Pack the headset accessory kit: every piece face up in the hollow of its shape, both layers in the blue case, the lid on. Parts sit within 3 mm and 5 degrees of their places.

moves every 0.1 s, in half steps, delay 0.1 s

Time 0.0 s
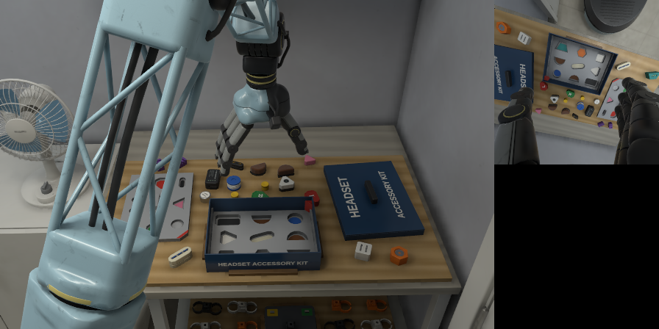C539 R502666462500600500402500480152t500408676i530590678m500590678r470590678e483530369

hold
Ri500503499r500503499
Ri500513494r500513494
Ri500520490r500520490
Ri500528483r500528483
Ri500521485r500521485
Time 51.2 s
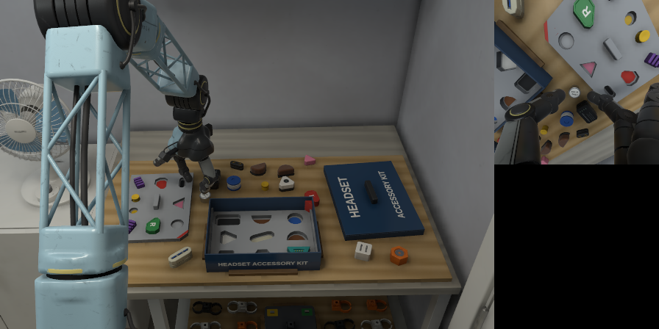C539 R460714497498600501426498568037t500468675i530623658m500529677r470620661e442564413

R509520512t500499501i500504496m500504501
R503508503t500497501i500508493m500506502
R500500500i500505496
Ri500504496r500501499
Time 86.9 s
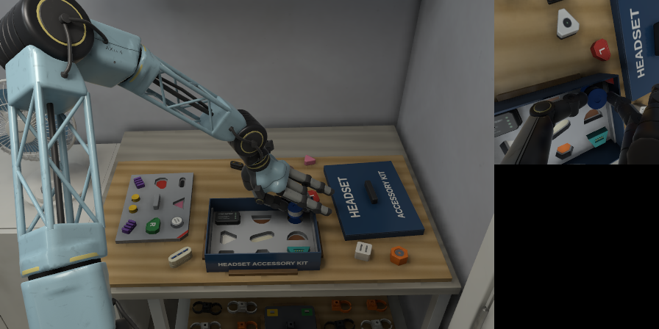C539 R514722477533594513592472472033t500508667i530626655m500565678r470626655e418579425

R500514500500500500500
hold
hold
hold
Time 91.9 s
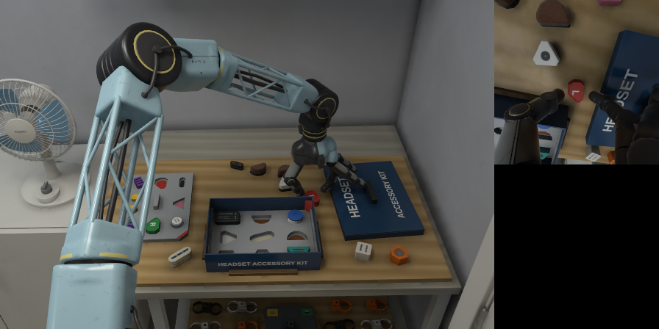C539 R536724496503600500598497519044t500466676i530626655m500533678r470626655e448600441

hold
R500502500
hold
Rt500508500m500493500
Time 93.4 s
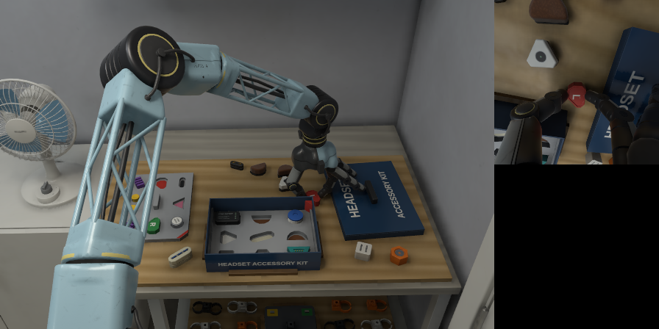C539 R537727496503600501598496519029t500473677i530626655m500525680r470626655e449602441

R497476499
R490454502
R458446507500502500500e458470486
R420460515500504500500e431472487
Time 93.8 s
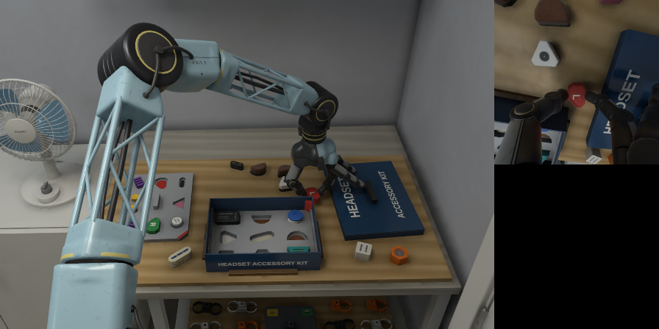C539 R536723496503600501598497519029t500473676i530626655m500525680r470626655e448599440

R386478521500504500500e414476487
R374488523500506500500e411480484
R372496522498506501500e411488484
R372498524498506501500e413492483
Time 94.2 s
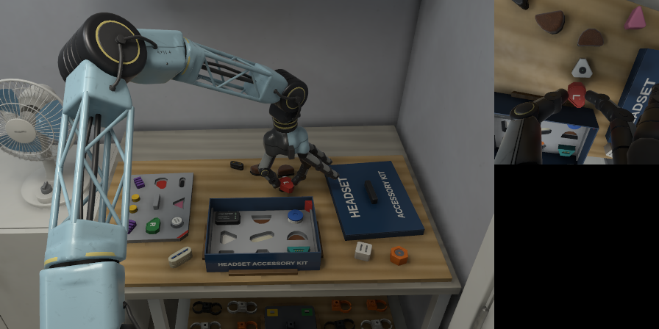C539 R515717500503600501599496516029t500473676i530626655m500525680r470626655e432593437

R372498524500506500500e416492482
R372496524500506500500e418494480
R372496522498504501500e421498478
R372498522498504501500e423502477
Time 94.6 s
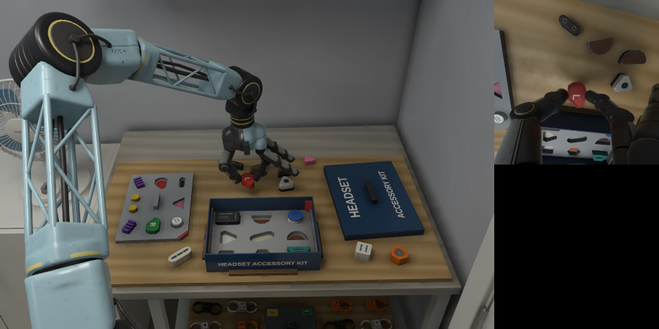C539 R489716505504600501599496511029t500473676i530626655m500525680r470626655e414592433

R372498524500506500500e425504477
R372498524500506500500e429506475
R372498524501506502500e431508475
R372498524501506502500
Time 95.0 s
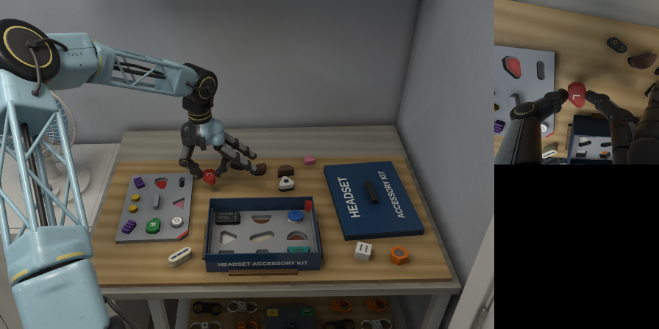C539 R462716510504600501600496507029t500473676i530626655m500525680r470626655e398592428

R378496522
R387498519498504501500
R416500514
R442500511500502500500e471512490
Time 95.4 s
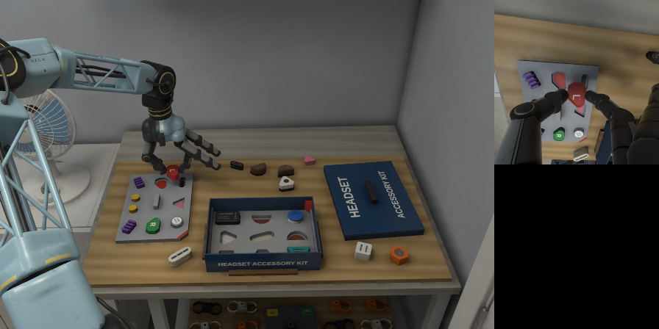C539 R437715515504600501600496503029t500473676i530626655m500525680r470626655e385595423

R472498506501502502500e483508494
R490498502e495502498
hold
hold
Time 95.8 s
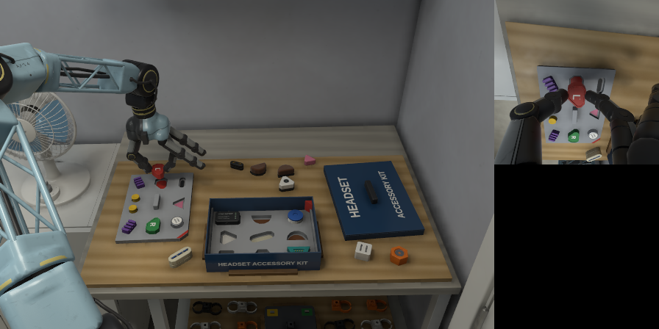C539 R429715516504600500600496502029t500473676i530626655m500525680r470626655e381596422

R503516501
R503530501
R503538501
R503534501
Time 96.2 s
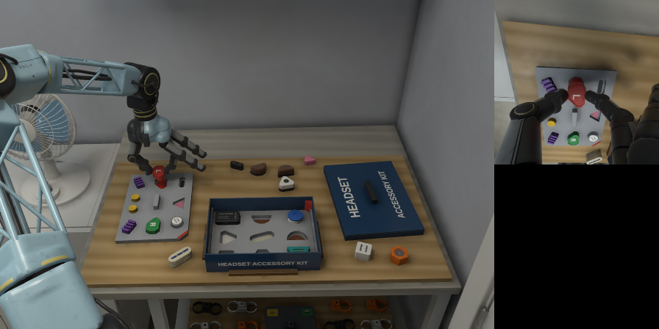C539 R429718516504600500600496502029t500473676i530626655m500525680r470626655e382598423

R503528501502500499500
R503520501
R499510498
hold
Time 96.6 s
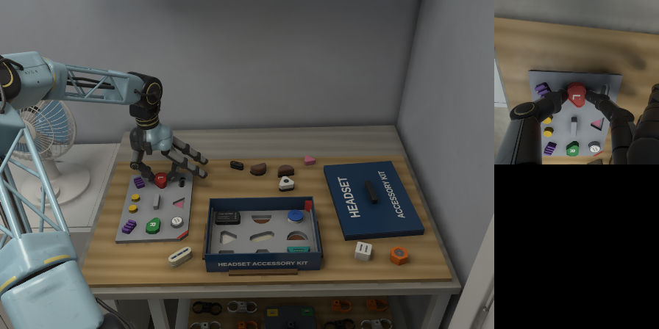C539 R430724517504600501600496502029t500473676i530626655m500525680r470626655e382601425

hold
R500500500
Rt500501500m500496499
Rt500501500m500499500r500501500
Rt500499500m500501500r500501500
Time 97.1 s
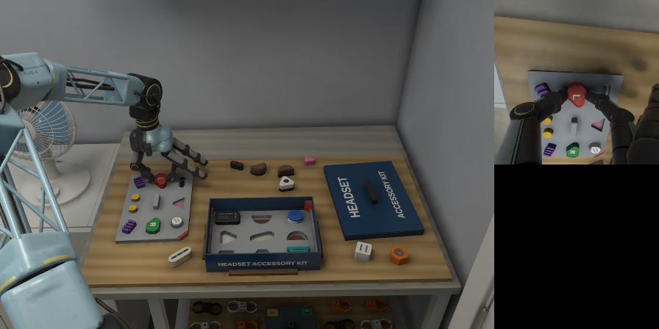C539 R430725517504600501600496502030t500472676i530626655m500525680r470627655e382601425

hold
hold
Rt500499500m500501500r500499501
Rt500497500m500503500
